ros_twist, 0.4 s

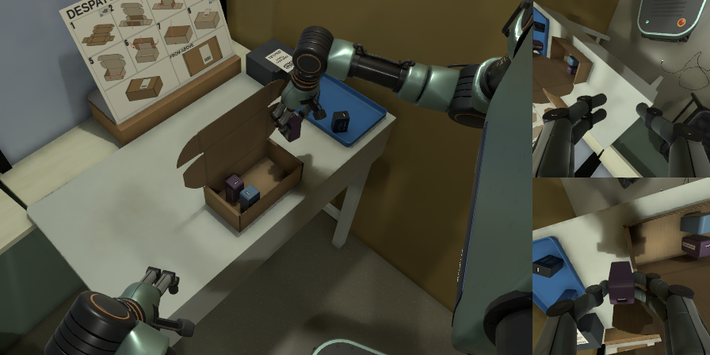R 442 -410 147, 14 -10 -99, 56 83 0, 26, tips 0 -22 145, 12 21 146, -12 21 146. L 475 123 230, 8 -48 -87, -13 86 -49, 40, tips 0 29 145, 12 -28 146, -12 -28 146. Base. Camera 238 318 926, 20 -57 -80, -93 -37 3

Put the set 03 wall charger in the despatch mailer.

right_twist: {linear: {x: 0.101, y: 0.157, z: -0.023}, angular: {x: 0.00, y: -0.01, z: 0.44}}
right_gripper: {position: 0.011}
right_thumb: {thumb_x: 0.000, thumb_y: 0.000, thumb_z: 0.000}
right_index: {index_x: 0.000, index_y: 0.000, index_z: 0.000}
right_middle: {middle_x: 0.000, middle_y: 0.000, middle_z: 0.000}
left_twist: {linear: {x: 0.000, y: 0.001, z: 0.000}, angular: {x: 0.00, y: 0.00, z: 0.00}}
left_gripper: {position: 0.039}
left_thumb: {thumb_x: 0.000, thumb_y: 0.000, thumb_z: 0.000}
left_index: {index_x: 0.000, index_y: 0.000, index_z: 0.000}
left_middle: {middle_x: 0.000, middle_y: 0.000, middle_z: 0.000}
cmd_vel: {linear: {x: 0.000, y: 0.000}, angular: {z: 0.000}}
